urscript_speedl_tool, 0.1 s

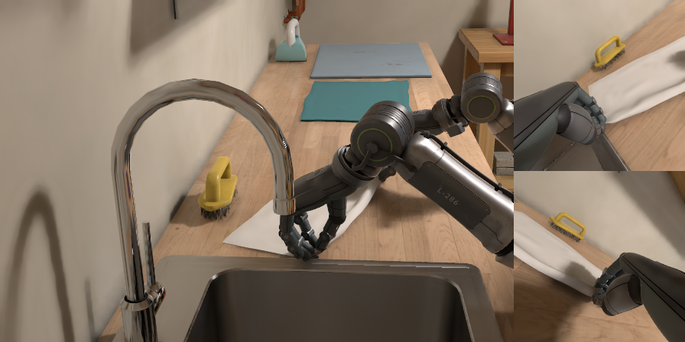R 228 500 1293, -31 94 15, -84 -34 41, 0, tips 19 51 146, 25 68 149, 5 66 148, -15 62 145, -33 65 130. L 77 501 994, 5 99 13, 90 1 -44, 0, tips 19 -53 145, 25 -66 148, 5 -68 148, -15 -64 145, -33 -67 130. Camera 527, -2 35 94, 100 4 0

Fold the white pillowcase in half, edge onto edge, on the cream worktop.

speedl(in_tool([0.000, -0.026, -0.016, 0.00, 0.00, 0.00]), a=5) # right
rq_move(255) # right
set_thumb([0.000, 0.000, 0.000]) # right
set_index([0.000, 0.000, 0.000]) # right
set_middle([0.000, 0.000, 0.000]) # right
set_ring([0.000, 0.000, 0.000]) # right
set_little([0.000, 0.000, 0.000]) # right
speedl(in_tool([0.000, 0.000, 0.000, 0.00, 0.00, 0.00]), a=5) # left
rq_move(255) # left
set_thumb([0.000, 0.000, 0.000]) # left
set_index([0.000, 0.000, 0.000]) # left
set_middle([0.000, 0.000, 0.000]) # left
set_ring([0.000, 0.000, 0.000]) # left
set_little([0.000, 0.000, 0.000]) # left
